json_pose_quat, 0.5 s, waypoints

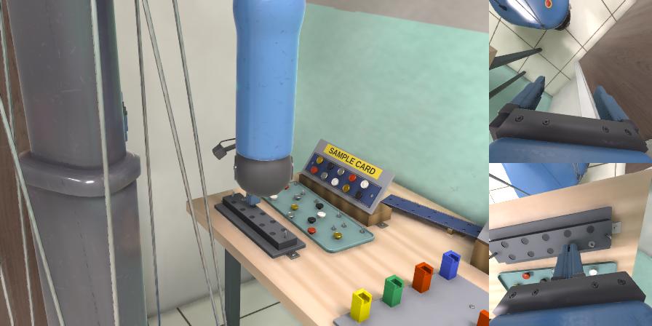R 350 -94 53, 0 0 -100, 57 82 0, 3. L 371 341 137, 0 0 -100, 5 100 0, 94. Base. Camera -652 -490 617, 84 36 -40, 40 -92 2
{"right": {"position": [0.350, -0.094, 0.053], "rotation": [0.002, -0.299, -0.954, -0.001], "gripper": 0.003}, "left": {"position": [0.371, 0.341, 0.137], "rotation": [0.002, 0.024, 1.000, -0.002], "gripper": 0.094}, "base": [0.000, 0.000, 0.000]}

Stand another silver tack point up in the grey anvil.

{"right": {"position": [0.350, -0.094, 0.046], "gripper": 0.014}, "left": {"position": [0.371, 0.341, 0.136]}}
